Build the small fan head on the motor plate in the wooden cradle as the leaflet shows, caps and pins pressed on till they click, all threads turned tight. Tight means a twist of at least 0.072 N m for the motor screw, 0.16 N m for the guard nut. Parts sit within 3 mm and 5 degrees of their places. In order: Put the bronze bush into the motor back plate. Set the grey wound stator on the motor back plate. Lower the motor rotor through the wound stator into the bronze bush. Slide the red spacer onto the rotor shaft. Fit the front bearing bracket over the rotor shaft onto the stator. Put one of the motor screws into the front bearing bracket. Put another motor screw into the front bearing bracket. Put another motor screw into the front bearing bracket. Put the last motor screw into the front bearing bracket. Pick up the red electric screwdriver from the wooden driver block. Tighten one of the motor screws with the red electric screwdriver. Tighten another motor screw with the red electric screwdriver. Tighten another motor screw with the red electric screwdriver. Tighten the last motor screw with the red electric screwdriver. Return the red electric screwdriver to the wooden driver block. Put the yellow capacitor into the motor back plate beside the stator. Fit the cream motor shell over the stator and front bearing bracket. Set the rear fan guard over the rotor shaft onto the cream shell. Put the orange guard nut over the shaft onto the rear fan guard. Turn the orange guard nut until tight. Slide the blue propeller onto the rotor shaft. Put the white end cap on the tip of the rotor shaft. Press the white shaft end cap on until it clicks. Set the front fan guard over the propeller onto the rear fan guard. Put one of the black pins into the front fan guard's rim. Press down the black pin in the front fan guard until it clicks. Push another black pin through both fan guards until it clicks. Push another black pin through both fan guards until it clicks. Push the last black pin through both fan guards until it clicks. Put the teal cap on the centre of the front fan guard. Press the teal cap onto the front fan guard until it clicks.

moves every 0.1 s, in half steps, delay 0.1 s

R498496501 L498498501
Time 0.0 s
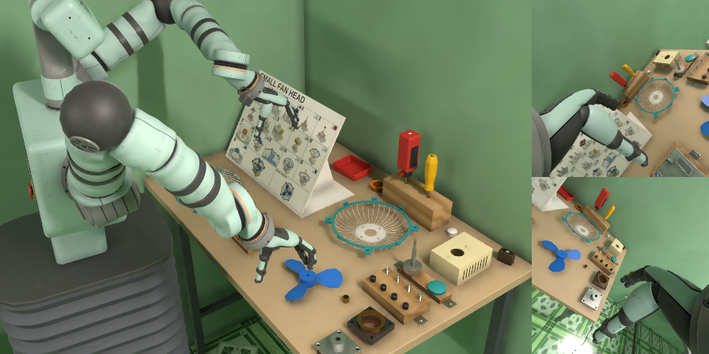C533 R503690461500600500591500541081t513490603i518589604m503590605e444590424 L502672563500600500409500459080t513510603i518411604m503410605e439610614

R499496502501500498500
R510496507502500494500
R527498516503500490500e517530470 L496496501
R543498525505502485500e528552454
R553500532505502483500e538572442
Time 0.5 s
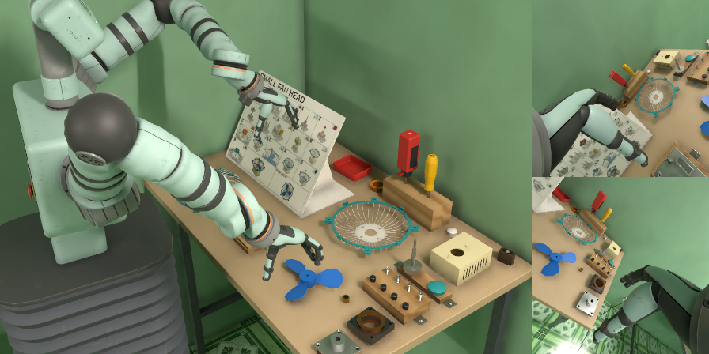C533 R508690463505600502591495541081t513490603i518589604m503590605e446593421 L502672563500600500409500459080t513510603i518411604m503410605e439610614

R557502542503502484500e547594439
R554504551501502488500e558612446
R543508561499500496500e564622460
R528510569497494503500e567624478
R510510572497488512500e564616496
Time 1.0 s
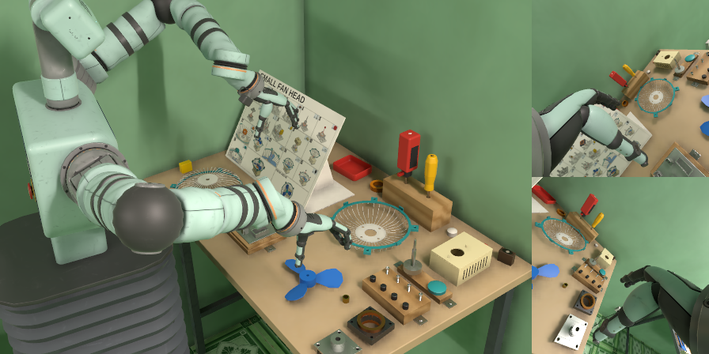C533 R523693478512599503590488541081t513490603i518589604m503590605e463625406 L502672563500600500409500459080t513510603i518411604m503410605e439610614

R497506572496484513500e559604511
R489504566496480513500e551592517
R485500552497480512500e539566522
R486498533498486508500e524542518
R491500516
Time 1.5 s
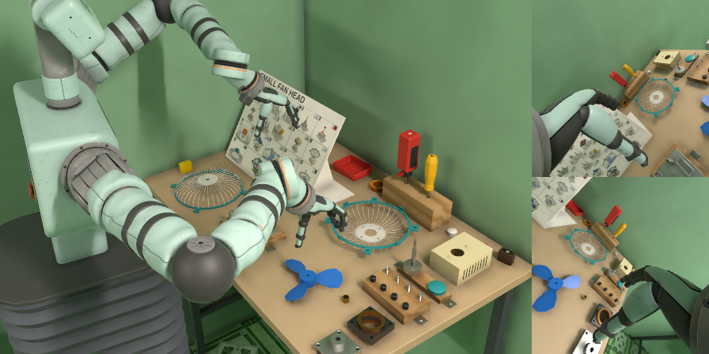C533 R521695493500600500583500555081t513490603i518589604m503590605e475647411 L502672563500600500409500459080t513510603i518411604m503410605e439610614

hold
R496500501
hold
hold
hold
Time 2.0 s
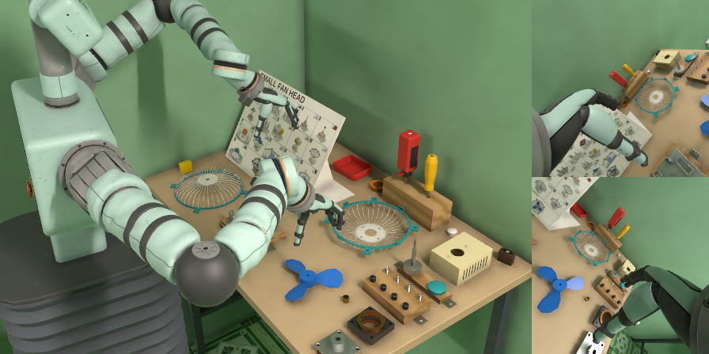C533 R521695494500600500583500556081t513490603i518589604m503590605e476647411 L502672563500600500409500459080t513510603i518411604m503410605e439610614

R496496501
R493494502
hold
R496494501
hold
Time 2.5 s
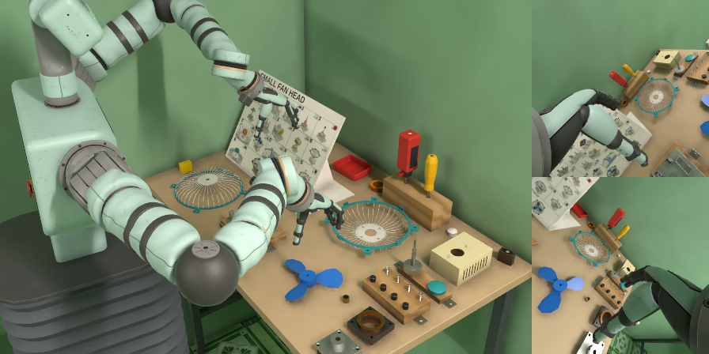C533 R520695494500600500583500556081t513490603i518589604m503590605e476647411 L502672563500600500409500459080t513510603i518411604m503410605e439610614

hold
hold
hold
Ri501500500m501500500
Ri502500500
Rm502500500
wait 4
B500499501
B504493505
B512481513
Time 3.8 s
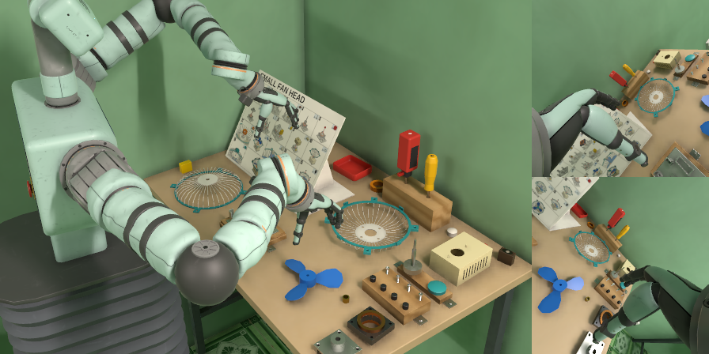C533 R520694494500600500583500556081t513490603i520589604m506590605e477646411 L502672564500600500409500459080t513510603i518411604m503410605e439610614

B520468521
B525459527
B528454531
B528454531
B526458528
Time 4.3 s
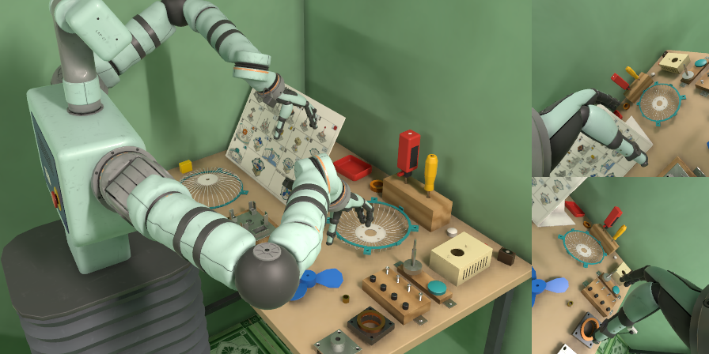C533 R543695493499600500577500563081t513490603i520589604m506590605e510647406 L518672560500600500413500450080t513510603i518411604m503410605e451610604

B520468522
B512480513
hold
hold
R491494502
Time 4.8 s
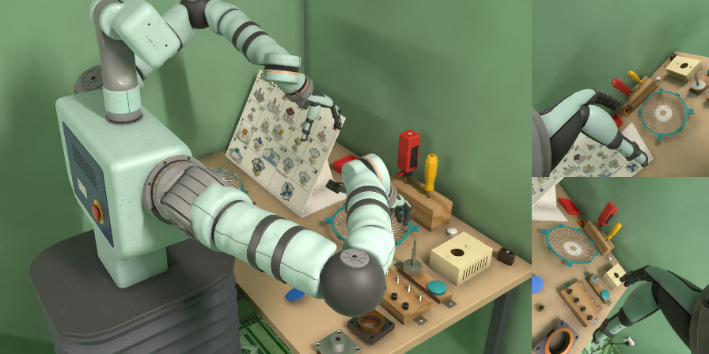C533 R556695494500600500574500568081t513490603i520589604m506590605e524646405 L527672560500600500416500446080t513510603i518411604m503410605e456609601

hold
hold
hold
hold
hold
